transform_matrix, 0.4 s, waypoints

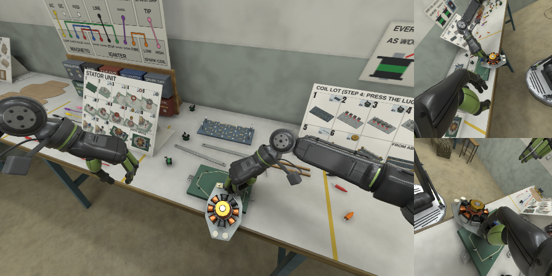R 449 -63 856, 0 1 -100, -27 96 1, 0, tips 13 59 116, 21 46 123, 7 65 124, -10 43 56, -22 42 51. L 360 254 1005, -1 1 -100, -36 93 1, 24, tips 15 -27 124, 24 -66 125, 6 -66 126, -10 -41 66, -21 -39 60. Base. Head 6 41. Camera 104 10 1383, 75 7 -66, 10 -100 0
right matrix: -0.964 -0.265 0.002 0.449 -0.265 0.964 0.009 -0.063 -0.004 0.008 -1.000 0.856; gripper: 0.000; thumb: 0.013 0.059 0.116; index: 0.021 0.046 0.123; middle: 0.007 0.065 0.124; ring: -0.010 0.043 0.056; little: -0.022 0.042 0.051
left matrix: -0.933 -0.360 -0.010 0.360 -0.360 0.933 0.007 0.254 0.007 0.010 -1.000 1.005; gripper: 0.024; thumb: 0.015 -0.027 0.124; index: 0.024 -0.066 0.125; middle: 0.006 -0.066 0.126; ring: -0.010 -0.041 0.066; little: -0.021 -0.039 0.060
base: 0.000 0.000 0.000
head: 0.099 0.719

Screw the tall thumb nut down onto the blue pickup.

right matrix: -0.876 -0.483 0.007 0.453 -0.482 0.876 0.009 -0.065 -0.010 0.005 -1.000 0.855; gripper: 0.026; thumb: 0.014 0.026 0.124; index: 0.024 0.065 0.124; middle: 0.006 0.070 0.125; ring: -0.010 0.040 0.065; little: -0.021 0.039 0.059
left matrix: -0.933 -0.359 -0.011 0.360 -0.359 0.933 0.007 0.254 0.008 0.011 -1.000 1.005; ring: -0.010 -0.041 0.065
head: 0.101 0.718
